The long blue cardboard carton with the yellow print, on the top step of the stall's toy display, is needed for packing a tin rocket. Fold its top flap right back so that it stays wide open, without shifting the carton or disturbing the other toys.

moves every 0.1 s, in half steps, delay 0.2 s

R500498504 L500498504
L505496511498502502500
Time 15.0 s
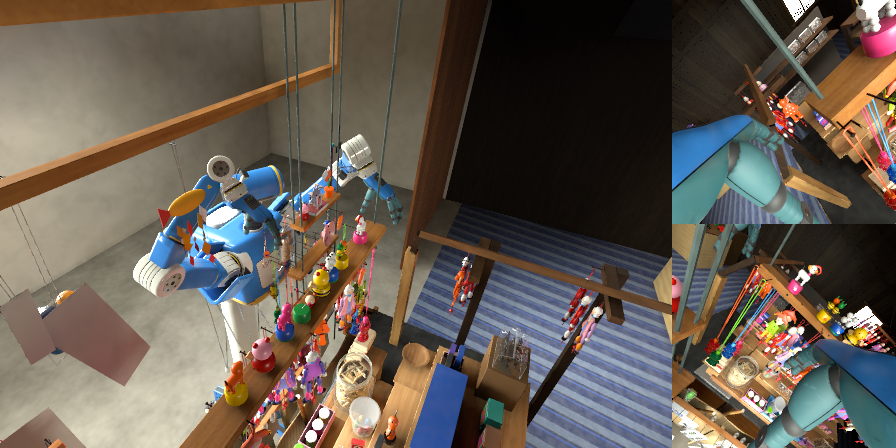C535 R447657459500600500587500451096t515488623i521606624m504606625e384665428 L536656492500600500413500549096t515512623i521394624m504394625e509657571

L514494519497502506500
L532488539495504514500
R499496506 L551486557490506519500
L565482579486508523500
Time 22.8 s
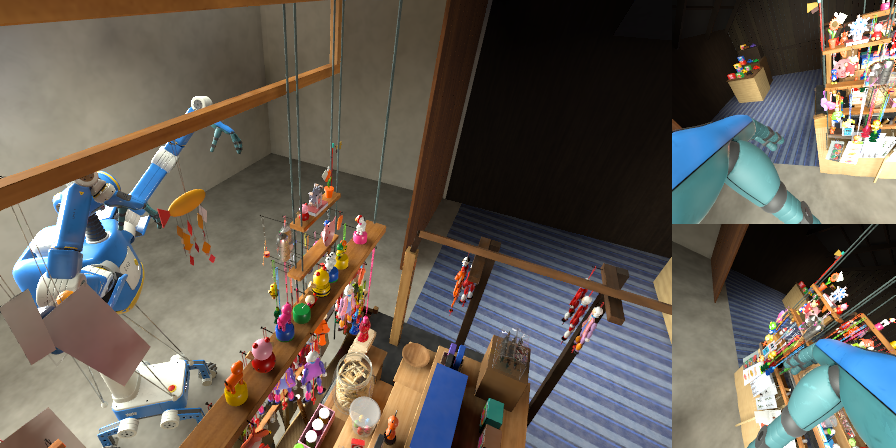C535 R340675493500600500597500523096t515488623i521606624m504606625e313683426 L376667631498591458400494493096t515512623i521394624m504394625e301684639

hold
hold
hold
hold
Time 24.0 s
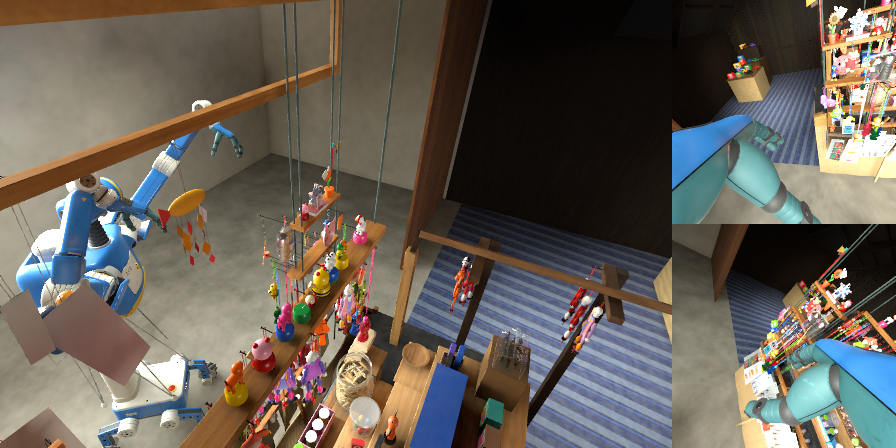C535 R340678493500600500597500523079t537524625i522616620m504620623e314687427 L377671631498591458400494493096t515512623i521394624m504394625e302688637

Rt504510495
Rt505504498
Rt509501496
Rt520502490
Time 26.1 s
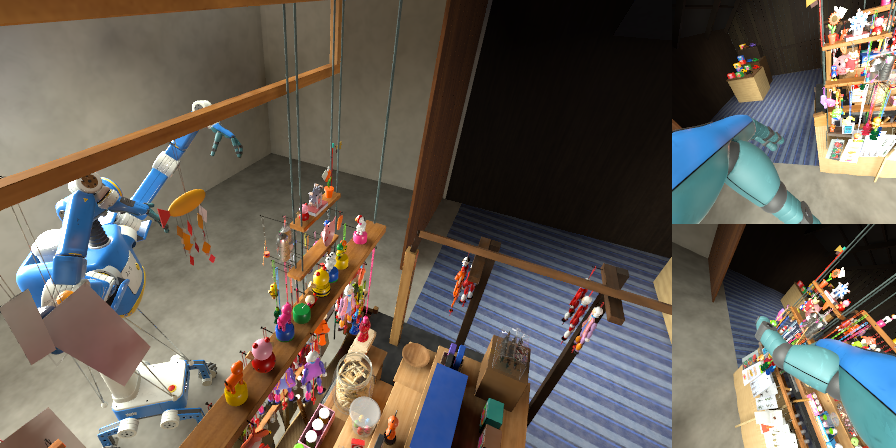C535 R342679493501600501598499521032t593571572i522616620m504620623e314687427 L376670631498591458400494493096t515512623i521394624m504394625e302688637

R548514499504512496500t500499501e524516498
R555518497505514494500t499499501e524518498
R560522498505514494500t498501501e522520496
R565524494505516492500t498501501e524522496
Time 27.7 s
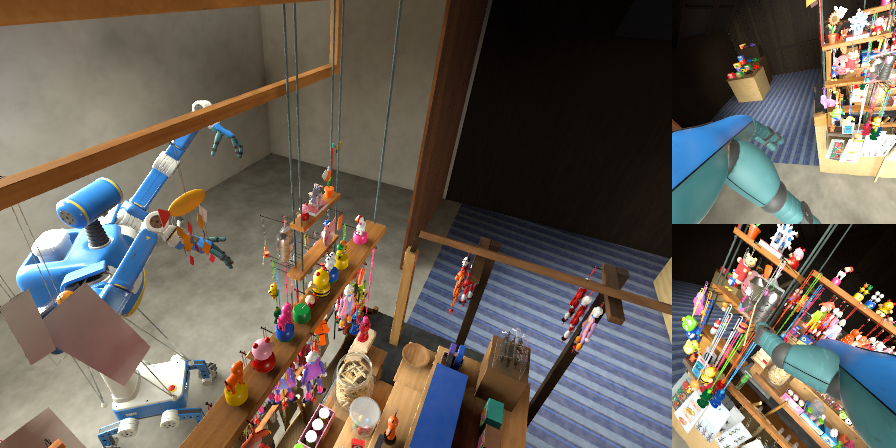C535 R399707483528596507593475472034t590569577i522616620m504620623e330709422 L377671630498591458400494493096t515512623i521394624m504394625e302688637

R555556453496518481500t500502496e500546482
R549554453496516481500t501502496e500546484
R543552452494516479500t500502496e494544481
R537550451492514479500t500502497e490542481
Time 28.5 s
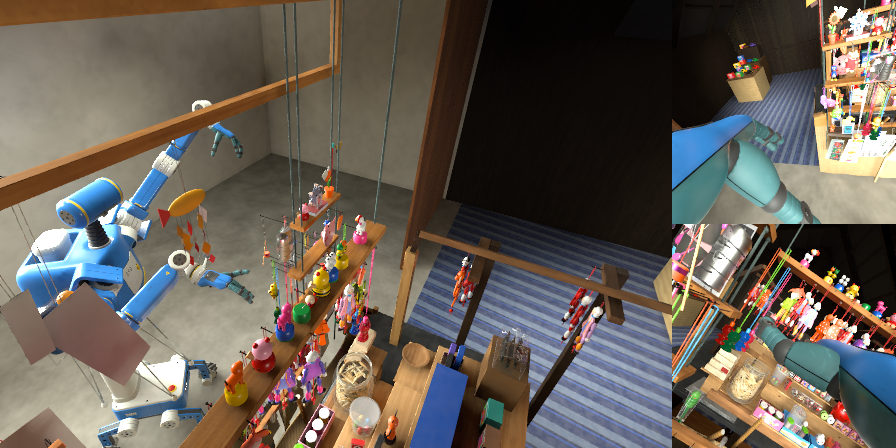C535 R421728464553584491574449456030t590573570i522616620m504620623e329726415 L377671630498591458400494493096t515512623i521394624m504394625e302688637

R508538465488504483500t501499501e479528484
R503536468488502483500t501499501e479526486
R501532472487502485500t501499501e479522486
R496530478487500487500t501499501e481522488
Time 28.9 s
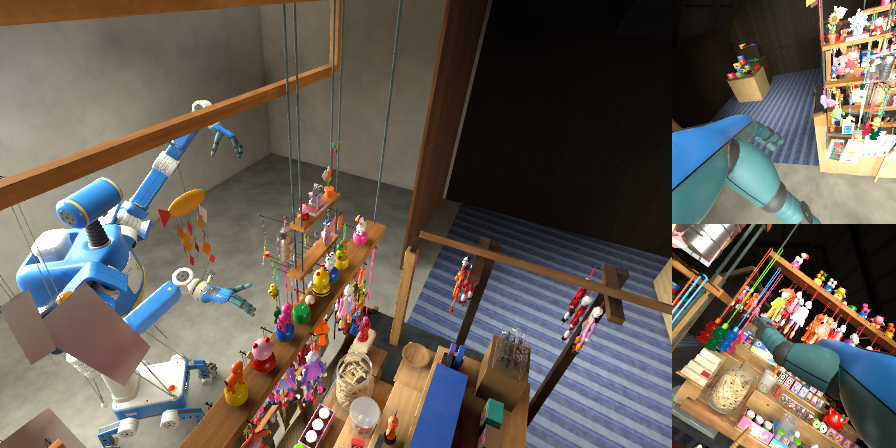C535 R424737455563576483565437459031t591572571i522616620m504620623e324732411 L377670630498591458400494493096t515512623i521394624m504394625e302688637

R494526481487498487500t501499501e481518490
R492524483487496489500t501499501e479516490
R491522487487496491500t501499501e481514490
R491522489487496491500t501499501e481512490
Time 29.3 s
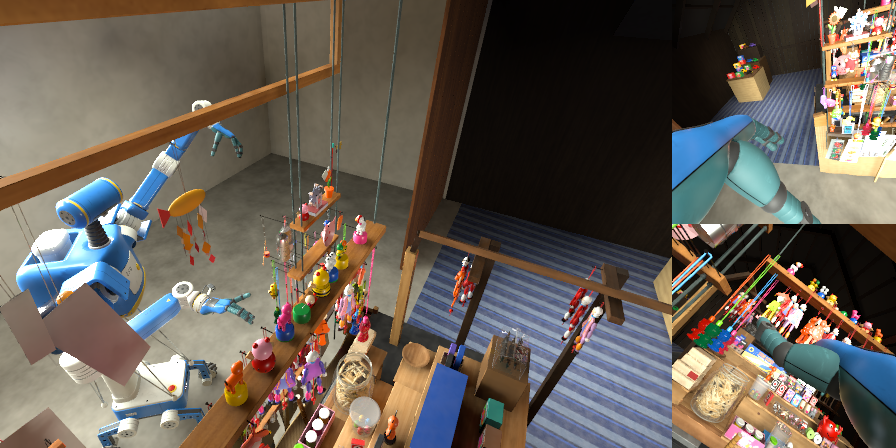C535 R424743451570568477559427466032t592571572i522616620m504620623e319736408 L377671630498591458400494493096t515512623i521394624m504394625e302688637

R489518493489496491500t501498501e483506492
R488516495491494493500e483510492
R490512497490494495500t500499501
R490512499492496495500t499500501
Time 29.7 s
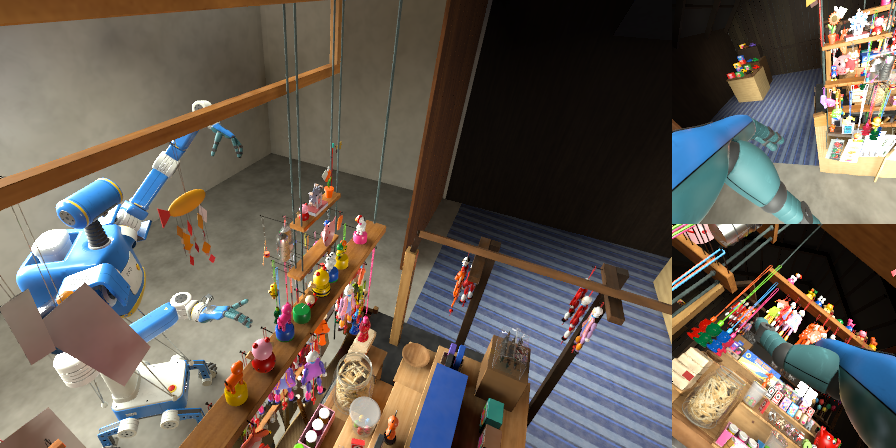C535 R423747449575561474555421474034t594569573i522616620m504620623e315737407 L377671630498591458400494493096t515512623i521394624m504394625e302688637

R490508499494496495500
R490506501494496497500t498501501e492506497
R492504501t498501501e492508495
R494502501498498498500t498501501
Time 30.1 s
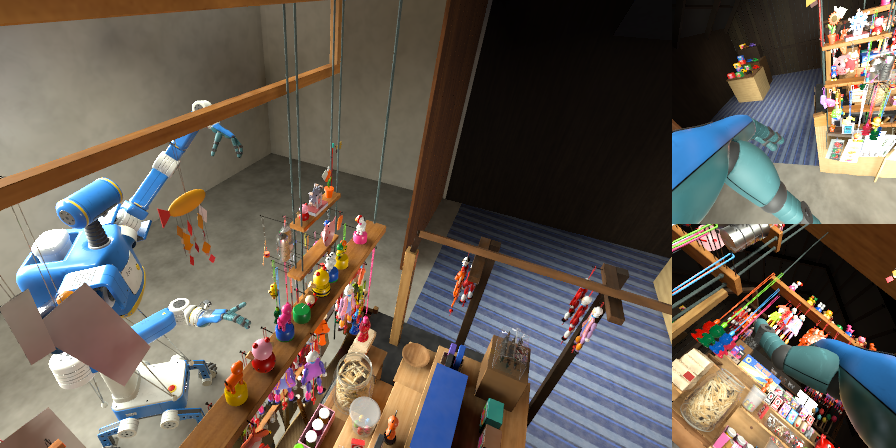C535 R422750448578557474554418480034t593569575i522616620m504620623e312737406 L377670630498591458400494493096t515512623i521394624m504394625e302688637

R496500500498500498500t498501501
Rt498500501
hold
Rt499500501
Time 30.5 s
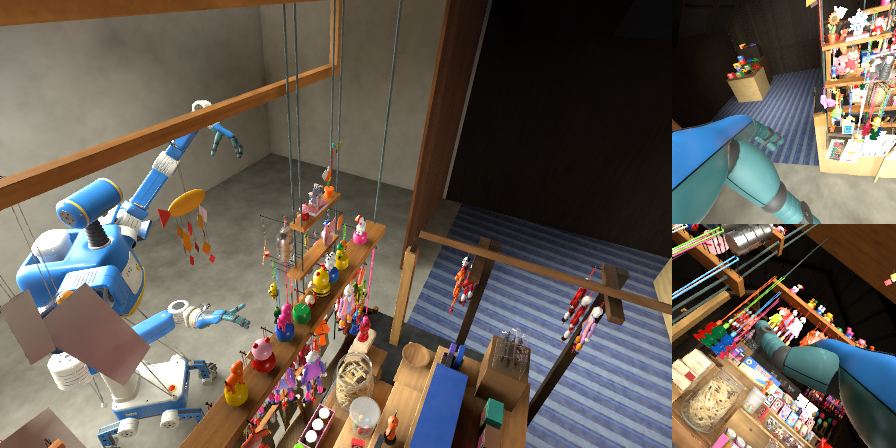C535 R421751448578556473553417482033t590570576i522616620m504620623e311738405 L377670630498591458400494493096t515512623i521394624m504394625e302688637

Rt499500501
hold
Rt499500501
Rt500501499
R496494502t500502497
Rt501502496
Rt501502496
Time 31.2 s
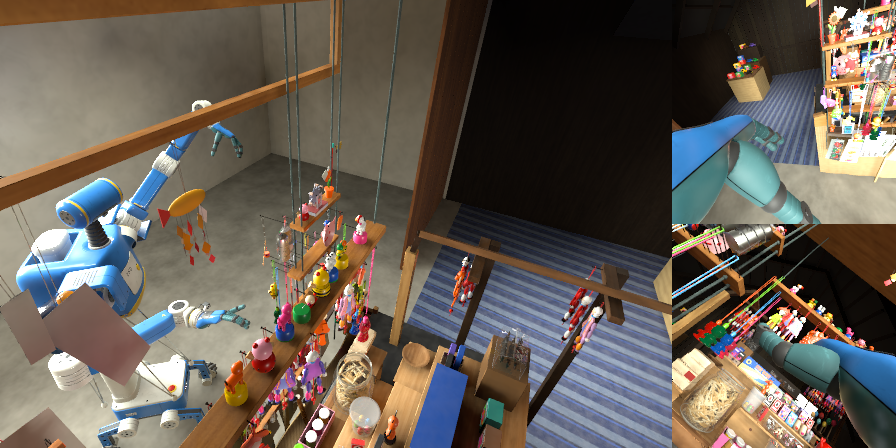C535 R421751448578556473553417482033t588570577i522616620m504620623e311738405 L377670630498591458400494493096t515512623i521394624m504394625e302688637

Rt501502496
Rt501501496
Rt501501497
B502499500
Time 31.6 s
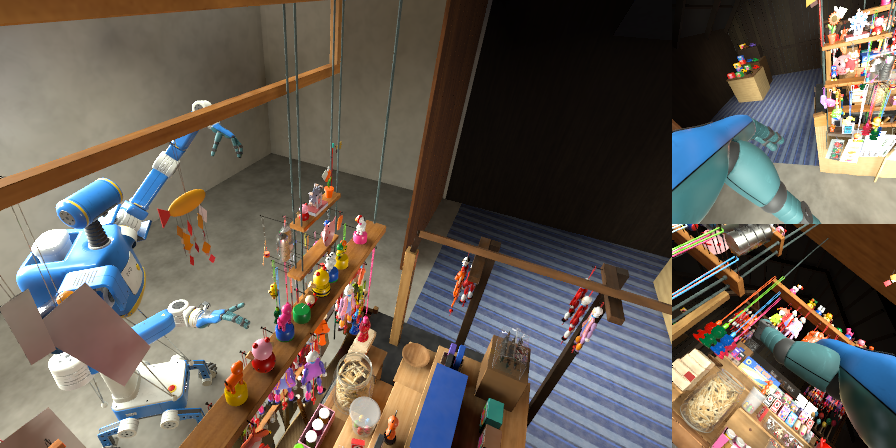C535 R421750448578556473553417482030t589573572i522616620m504620623e311738405 L377670630498591458400494493096t515512623i521394624m504394625e302688637

B508495500
Rt501499501 B516490500
B524486499
Rt501499501 B531482499
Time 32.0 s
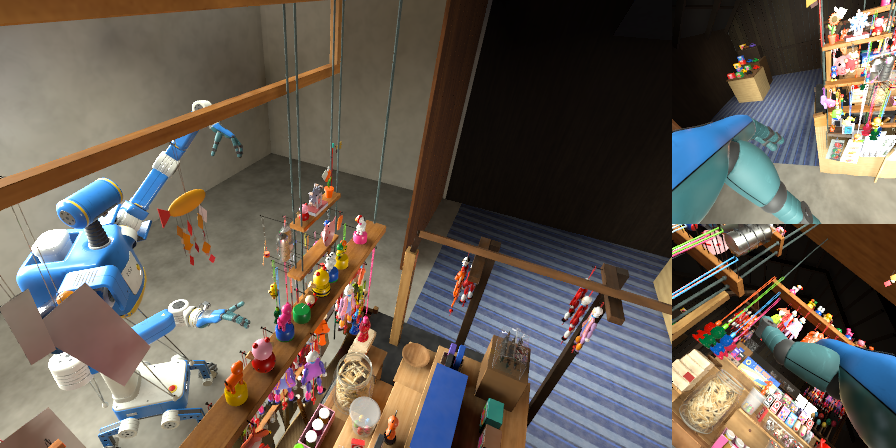C535 R421750448579556473553417482029t590574569i522616620m504620623e313738405 L377670630498591458400494493096t515512623i521394624m504394625e304688636

R509506491t501498501 B537477499
Rt501498501 B543473499
B548471499
Rt501499501 B553469499
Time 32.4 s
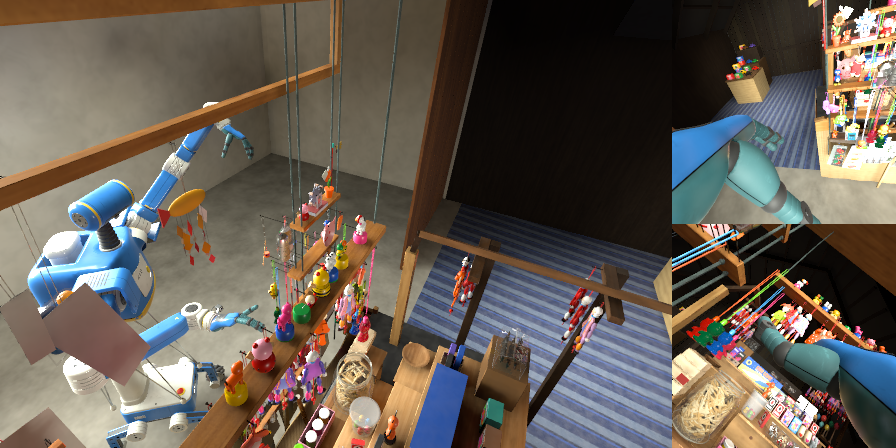C535 R436750444578556473553417482031t592572571i522616620m504620623e327739400 L392671626498591458400494493096t515512623i521394624m504394625e319688631

Rt500500501 B556467499
Rt500500501 B557466498
Rt500499501 B558465498
Rt501499501 B558465499
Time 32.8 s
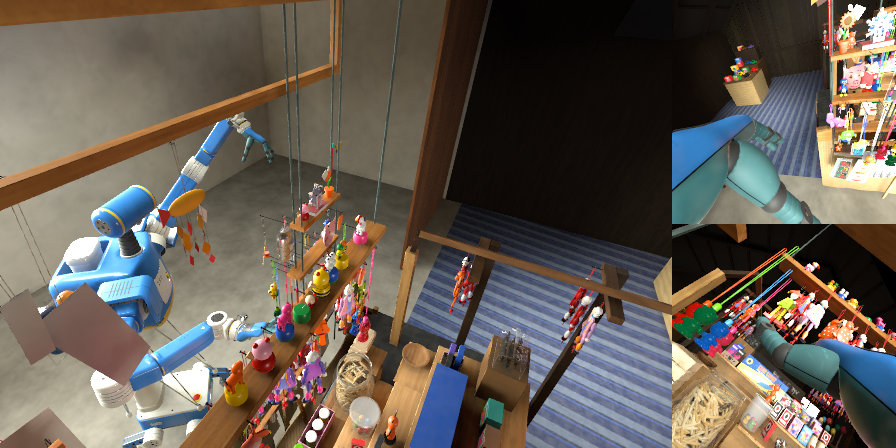C535 R461750434578556473553417482033t593570572i522616620m504620623e352738392 L418670617498591458400494493096t515512623i521394624m504394625e344688623

Rt500499501 B558465499
Rt500500501 B555467499
Rt500500501 B551469499
Rt499500501 B547472498
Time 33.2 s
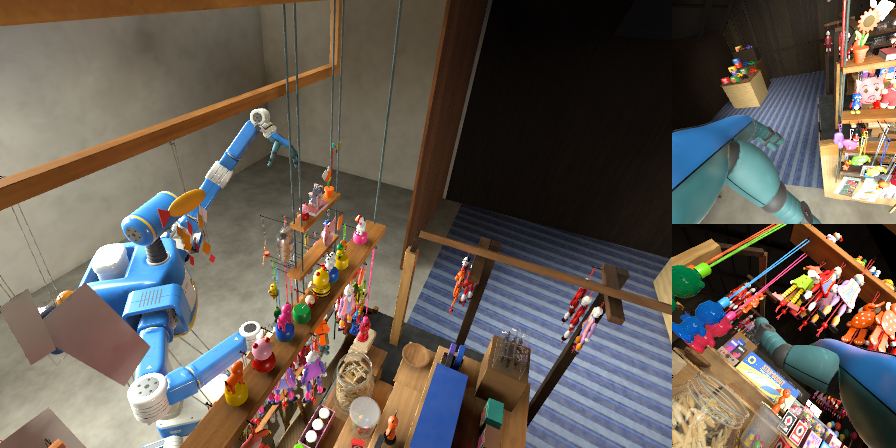C535 R490750424578556472553417481034t593569573i522616620m504620623e380738382 L448671607497591458400494494096t515512623i521394624m504394625e373688614

Rt499500501 B542475498
Rt499500501 B537478499
Rt499500501 B530481500
Rt499500501 B523486500
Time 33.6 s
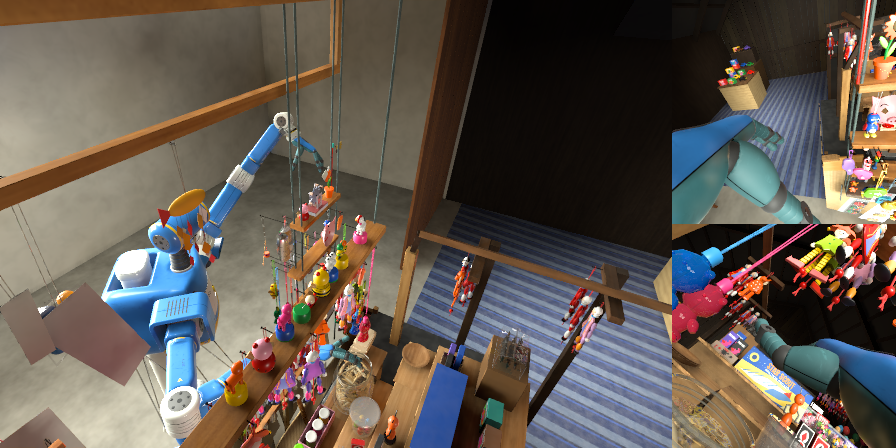C535 R514751415578556472553417481033t592570574i522616620m504620623e403738374 L472671598497591458400494494096t515512623i521394624m504394625e397688606

Rt499500501 B516491499
Rt498500501 B508496499
hold
Rt499500501
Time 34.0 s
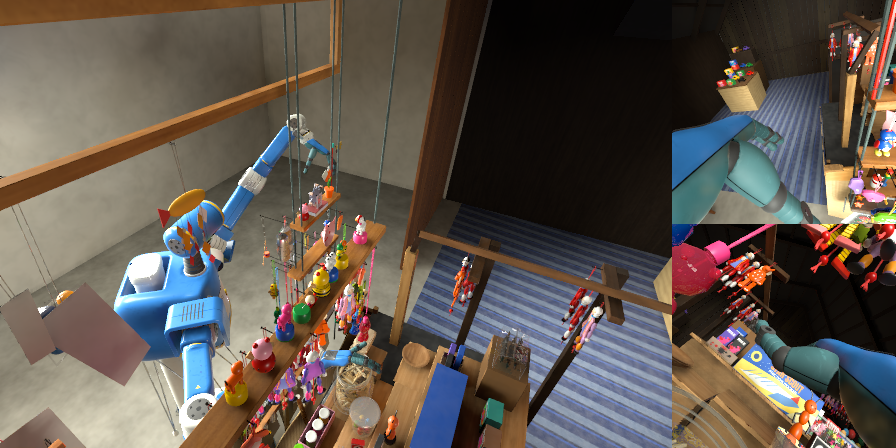C535 R526751411578556472553417481033t591570575i522616620m504620623e415738370 L485671593496591458400494494096t515512623i521394624m504394625e409688602

Rt498501501
hold
Rt499500501
Rt499500500
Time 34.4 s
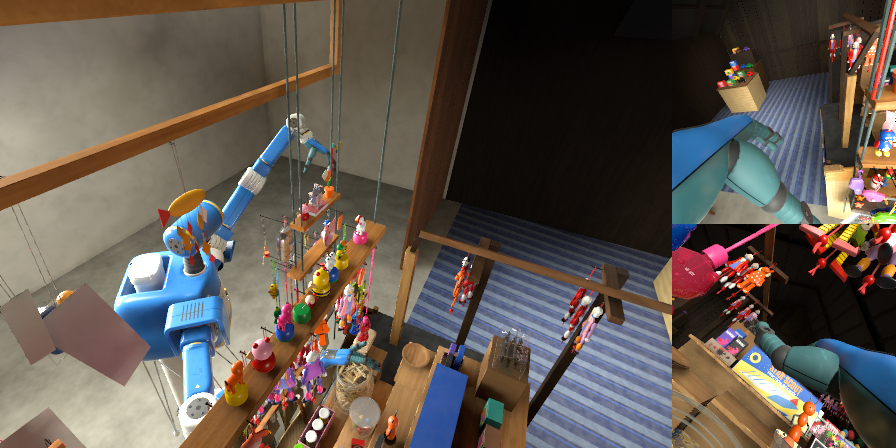C535 R525750412578556472552417481033t589570577i522616620m504620623e415738370 L483670595497591458400494494096t515512623i521394624m504394625e410688602

Rt500501499
Rt500502497
Rt501502496
Rt501502495
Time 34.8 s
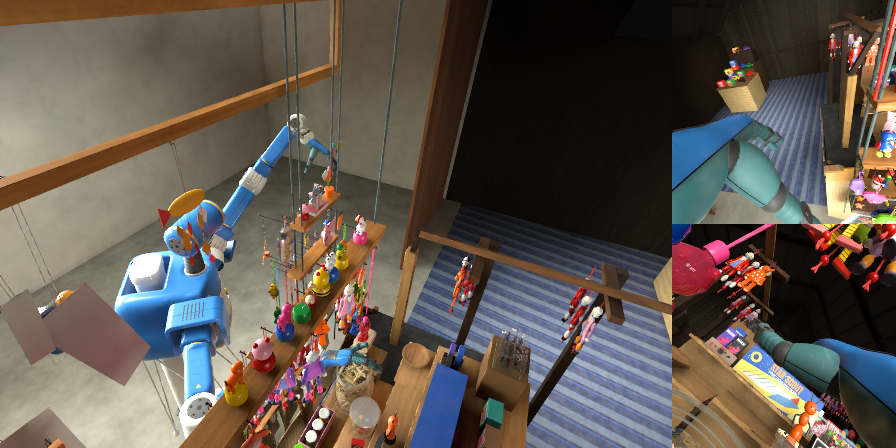C535 R526751411578556472553417481032t588571577i522616620m504620623e415738370 L485671594497591458400494494096t515512623i521394624m504394625e410688601

hold
R509498493t501501497
R528498481500498500500t501501498
R547500469
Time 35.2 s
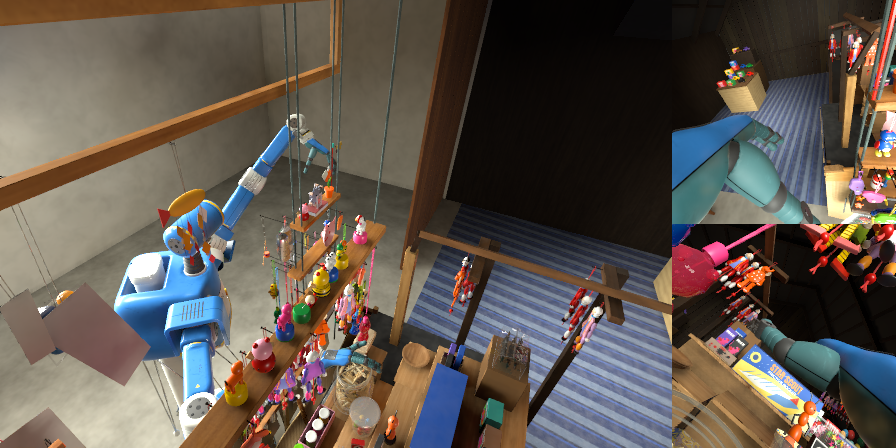C535 R526750411578556472553417481030t589573572i522616620m504620623e415738370 L484670594497591458400494494096t515512623i521394624m504394625e410688601

R562500460498498498500t501500499
R569500457t501499500
R571500457500500498500t501499501
R562500462t501499501
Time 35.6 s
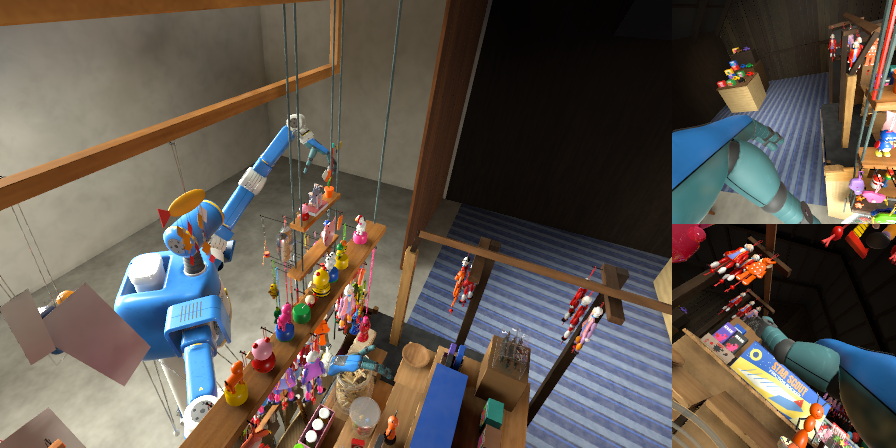C535 R535751405578556472553417482029t590574570i522616620m504620623e418743370 L484670594497591458400494494096t515512623i521394624m504394625e410688602

R547498471500500498500t501499501e529524513
R526496482t501498501e517510508
R509496493
Rt501499501
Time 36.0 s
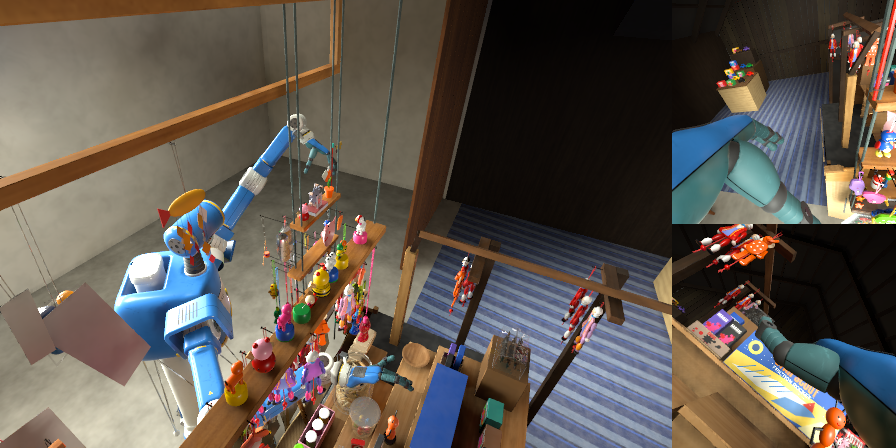C535 R548752397579555472552417481031t591572571i522616620m504620623e424750373 L484671594497591458400494494096t515512623i521394624m504394625e410688601

Rt500499501
hold
R500496500t500499501
R513496491t500500501
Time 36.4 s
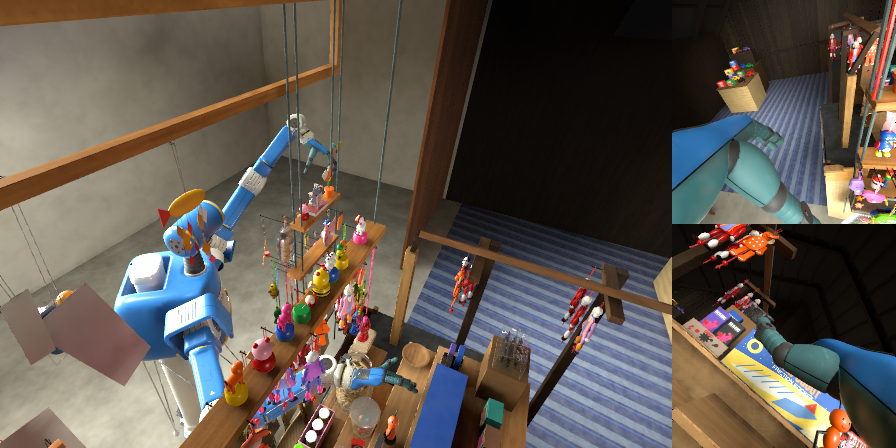C535 R549752396579555472552416482032t592571572i522616620m504620623e425751373 L484670594497591458400494494096t515512623i521394624m504394625e410688601

R524496484498500500500t500500501
R523496486t500500501
R515494491t500500501
R507490495
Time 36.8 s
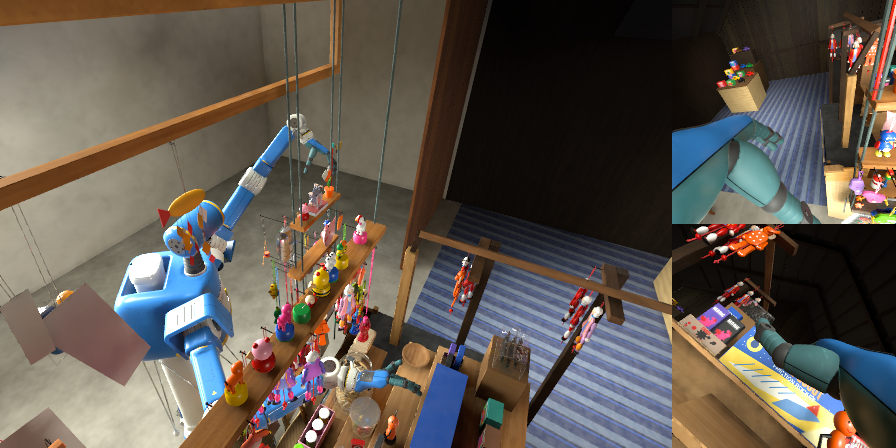C535 R553752394579555472552416482033t592570573i522616620m504620623e426752374 L484670594497591458400494494096t515512623i521394624m504394625e410688601

R500488498t500499501
R498486500500500498500
R498484502t500499501
R500482500500500496500t499500501
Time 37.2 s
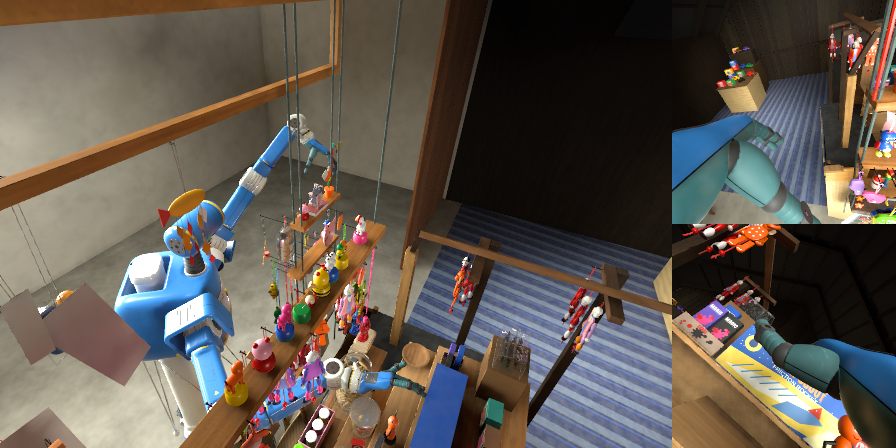C535 R555751393579555472552416482033t592570574i522616620m504620623e428752375 L484670594497591458400494494096t515512623i521394624m504394625e410688601

R502480498498500496500
R506476499497500494500
R508472497497500492500t499501500
R513470493497500490500t499501499
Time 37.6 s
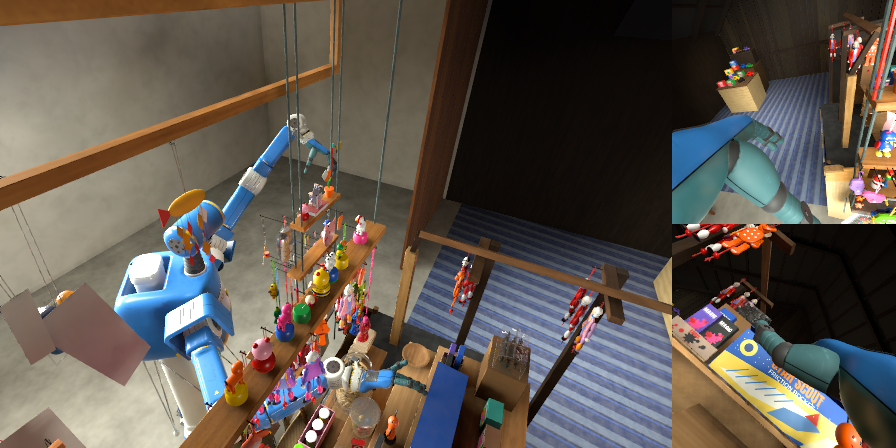C535 R556747393580553472550415483033t591569575i522616620m504620623e428752375 L484670594497591458400494494096t515512623i521394624m504394625e410688601

R519468490497500490500t500501498
R525462488495500487500t500502498
R529460487495500487500t500502498e526506517
R534458483497500492500t500502498
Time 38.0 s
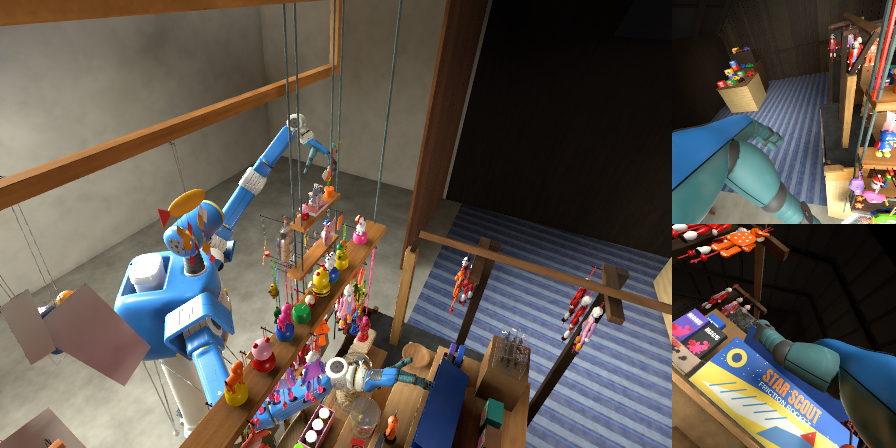C535 R559742391583547471544411485032t590571574i522616620m504620623e431754377 L484670594497591458400494494096t515512623i521394624m504394625e410688601

R538458482498500496500t501501498
R544460478500500500500
R549466475502500502500
R551476473501500506500t501499500
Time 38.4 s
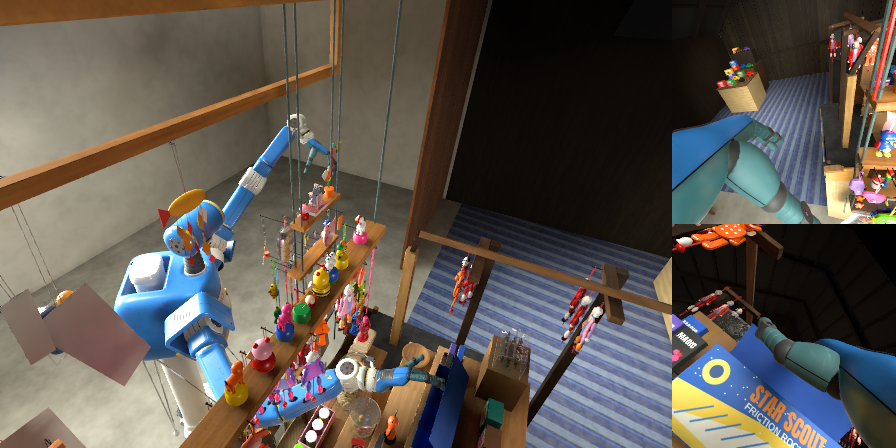C535 R567734387586542470540409486030t591573572i522616620m504620623e437754380 L484670594497591458400494494096t515512623i521394624m504394625e410688602

R547486474503500508500t501498501
R543494476503500508500
R536500479501500506500
R530506483502500504500t501499501
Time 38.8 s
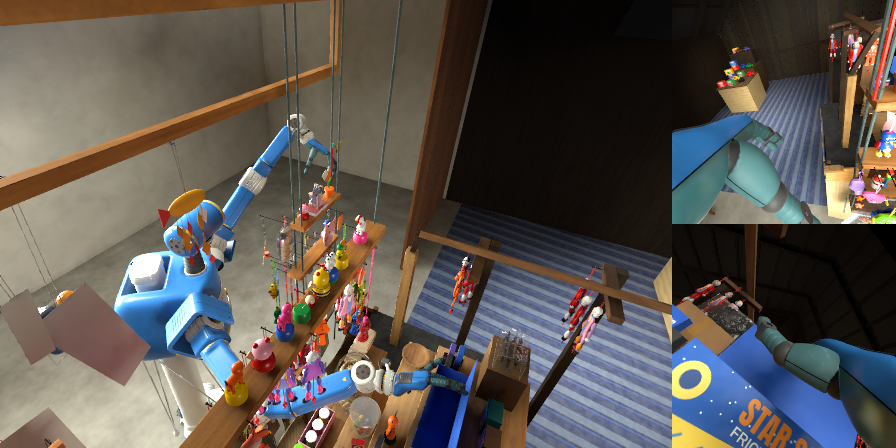C535 R578731382583547471544411485032t592571572i522616620m504620623e446751387 L484671594497591458400494494096t515512623i521394624m504394625e410688602

R523508486502500502500
R517508492
R511504495500500502500t500499501
Rt500499501
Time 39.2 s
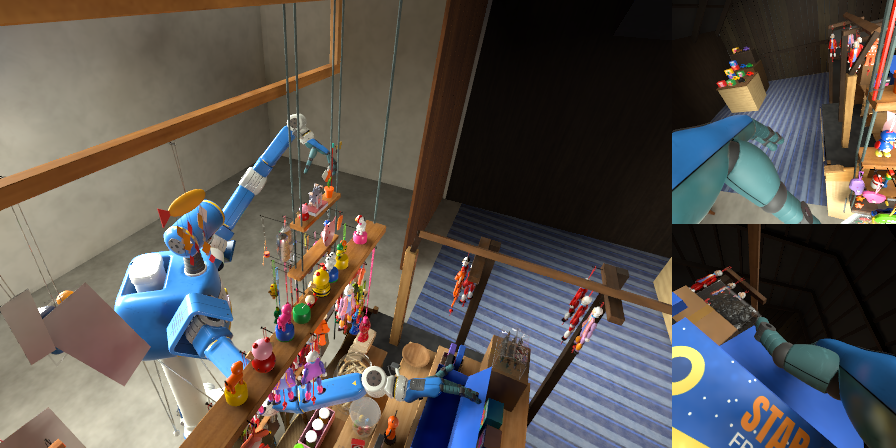C535 R585733378582549471547413484033t593570573i522616620m504620623e452749392 L484670594497591458400494494096t515512623i521394624m504394625e410688602

Rt499499501
R496496502t499500501
Rt499500501
Rt498501501
R485494507t498500501
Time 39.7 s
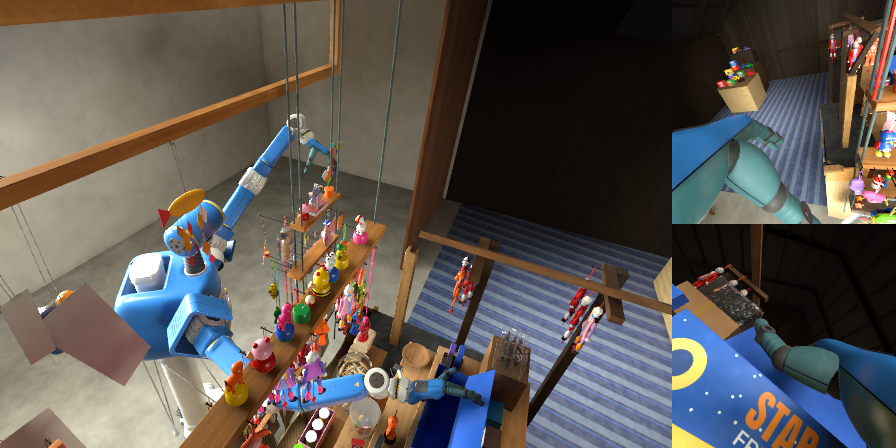C535 R586734377582550471547413484034t592569574i522616620m504620623e453749394 L484670594497591458400494494096t515512623i521394624m504394625e410688602

R466492517500500498500t498500501
R443496527499500494500t498500501
R424504537497500490500t498501501e445526450
R413514544497500490500t499501501e437524450
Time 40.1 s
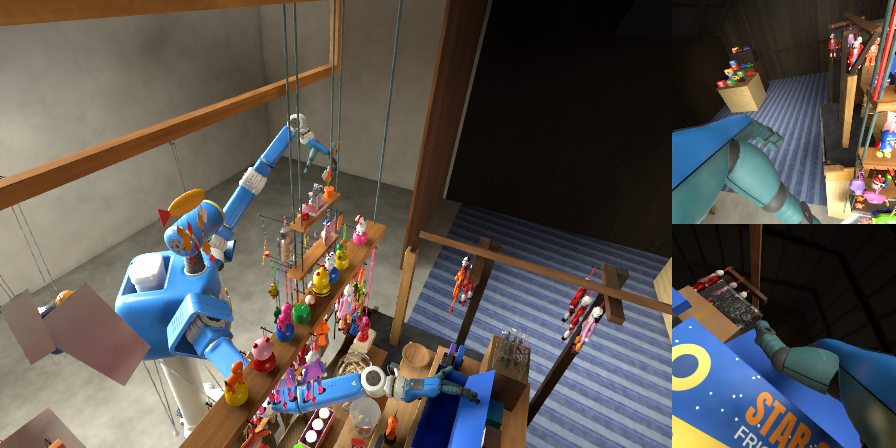C535 R582733379582549471547413484033t590570576i522616620m504620623e451750392 L485671594497591458400494494096t515512623i521394624m504394625e410688602

R409522547497500490500t499500501e431516451
R407526551498500496500t499500501
R402528553502500504500
R400528552503500510500t500501499
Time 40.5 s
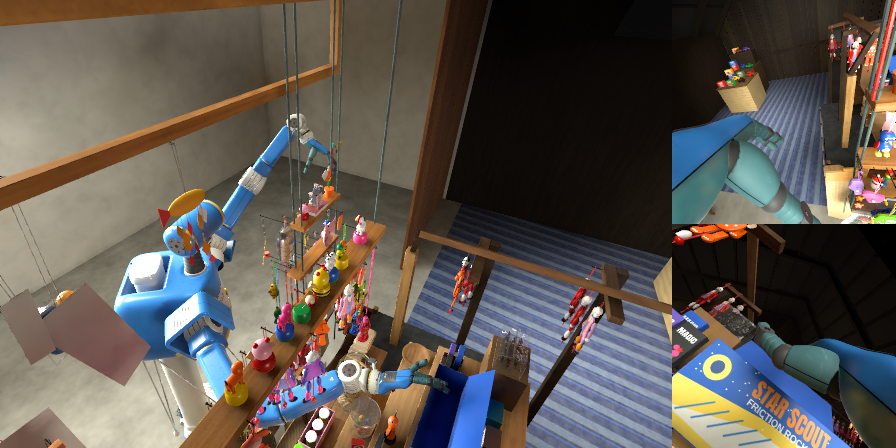C535 R565737388585543470540410485033t588570577i522616620m504620623e438754381 L484670594497591458400494494096t515512623i521394624m504394625e410688602

R398532552505500515500t500501497
R401532550505500515500t501502496e442450474
R403532551505500515500t501502496e450442481
R413528544503500512500t501502496e459448488
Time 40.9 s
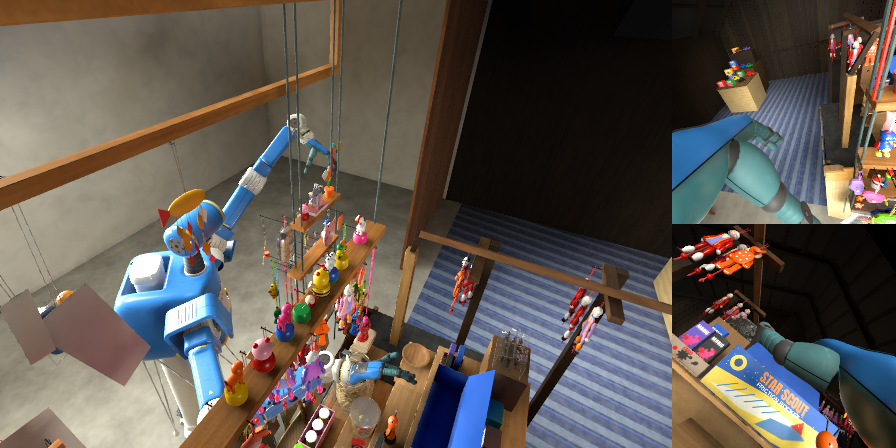C535 R546744398582549471546413483032t588571575i522616620m504620623e424749373 L484670594497591458400494494096t515512623i521394624m504394625e410688602

R430520535503502508500t501502496e471456493
R456510522e486474499
R479502510e494488499
R494498501500500502500t501500499e498496500
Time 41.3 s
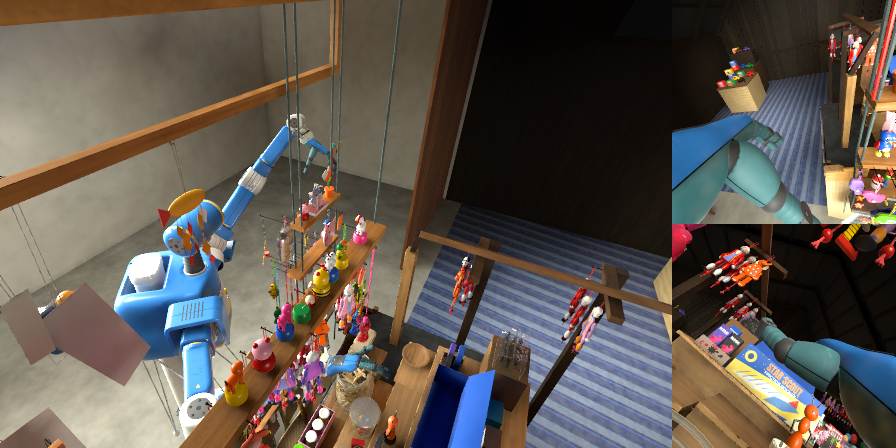C535 R530749406579555472552416482029t589574570i522616620m504620623e415739370 L484670594497591458400494494096t515512623i521394624m504394625e410688602

Rt501499501
hold
Rt501498501
Rt502498501
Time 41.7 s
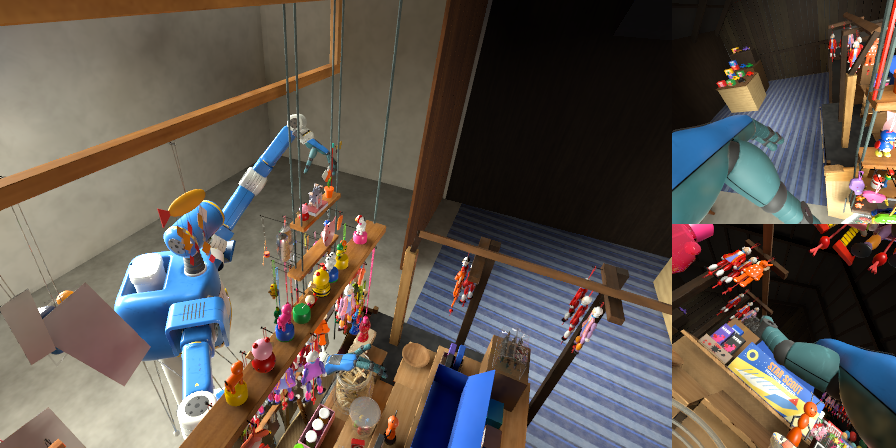C535 R529750407578556472553417481030t591573570i522616620m504620623e414736370 L484671594497591458400494494096t515512623i521394624m504394625e410688601

Rt501498501
Rt501499501
Rt501499501
Rt501499501
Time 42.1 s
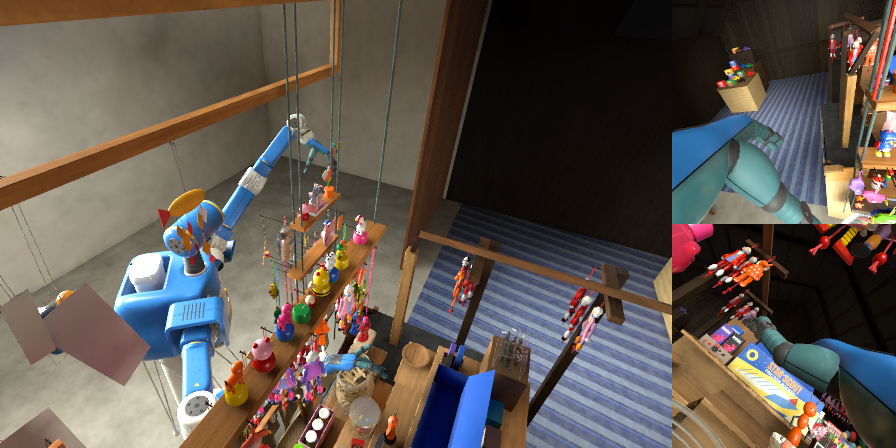C535 R529750407578556472553417481032t592571571i522616620m504620623e414736370 L484670594497591458400494494096t515512623i521394624m504394625e410688601

Rt501499501
Rt501499501
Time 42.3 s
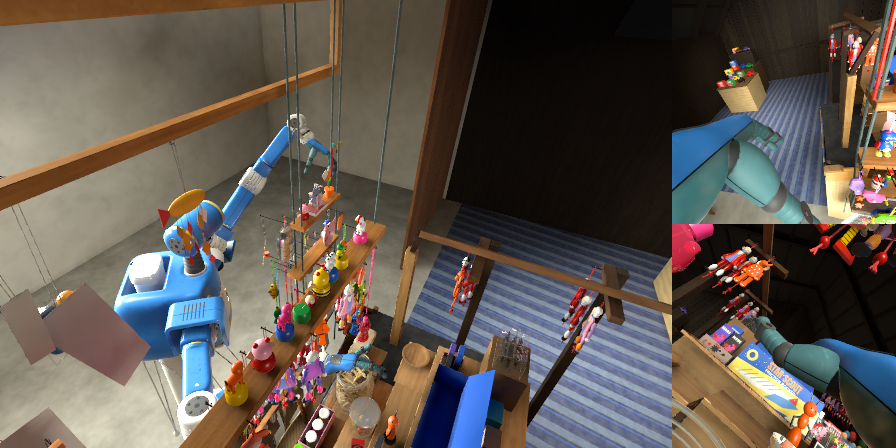C535 R529750407578556472553417481032t593571572i522616620m504620623e414736370 L484670594497591458400494494096t515512623i521394624m504394625e410688601

Rt501499501
Rt500499501
hold
Rt499500501
Rt499500501
Rt498501501
Rt498501501
Rt498501501
Rt497501501
Rt498501501
Rt498501501
Rt499500501
Rt499500501
Rt500499501
Rt499499501
hold
Rt500501499
Rt500502497
Rt501503496
Rt501502495
hold
Rt502501496
Rt501501498
hold
Rt501499499
Rt501499501
Rt501498501
Rt501499501
Rt501499501
Rt501499501
Rt501499501
Rt501499501
Rt501499501
Rt501499501
Rt501499501
Rt501499501
Rt500499501
Rt500499501
Rt499500501
Rt499500501
Rt498500501
Rt498501501
Rt497501501
Rt497502501
Rt497501501
Rt498501501
Rt499500501
Rt499500501
Rt500499501
hold
Rt500500499
Rt500502498
Rt500503496
Rt500503496
Rt501502496
Rt501501497
Rt501500497
Rt502499498
Rt501499500
hold
Rt501499501
Rt501499501
Rt501499501
Rt501499501
Rt501499501
Rt501499501
Rt501499501
Rt501499501
Rt501499501
Rt501499501
Rt501499501
Rt500499501
hold
hold
Rt499500501
Rt498500501
hold
Rt498501501
Rt498501501
Rt498501501
Rt499500501
Rt499500501
hold
Rt499499501
Rt500500501
Rt500501499
Rt500502497
Rt501502496
Rt501502496
Rt501502496
Rt501501496
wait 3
Rt500499501
hold
Rt501499501
Rt501499501
Rt501499501
Rt501499501
Rt501499501
Rt501499501
Rt501499501
Rt501499501
hold
Rt501499501
hold
Rt500499501
hold
Rt499500501
Rt498500501
hold
Rt498501501
Rt497501501
Rt498501501
Rt498501501
Rt498501501
Rt499500501
Rt499500501
hold
hold
Rt500501498
Rt501501497
Rt501502495
Rt501502496
Rt501502496
Rt501501497
hold
Rt501500499
Rt501499500
Rt501499501
Rt501499501
Rt501499501
Rt501499501
Rt501499501
Rt501499501
Rt501499501
Rt501498501
hold
Rt501499501
Rt500500501
Rt500500501
Rt500499501
done
